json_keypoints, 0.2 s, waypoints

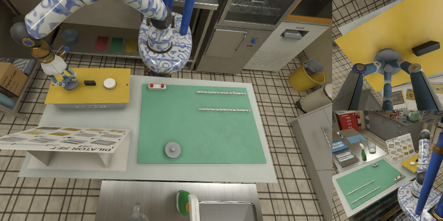R 391 -432 108, -2 0 -100, 77 64 -1, 16, tips 0 -16 146, 15 8 146, -14 8 146. Base. Camera 811 1 732, -42 7 -91, -2 100 8
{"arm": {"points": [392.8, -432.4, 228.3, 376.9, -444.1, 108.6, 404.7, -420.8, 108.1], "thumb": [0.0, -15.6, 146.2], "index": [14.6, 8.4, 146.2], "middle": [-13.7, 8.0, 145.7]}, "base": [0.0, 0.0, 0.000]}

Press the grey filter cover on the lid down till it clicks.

{"arm": {"points": [392.8, -432.4, 221.6, 382.7, -439.2, 101.7, 398.7, -425.8, 101.4], "thumb": [0.0, 2.7, 136.6], "index": [-8.5, -5.1, 131.1], "middle": [8.4, -4.2, 131.7]}, "base": [0.1, 0.1, 0.000]}
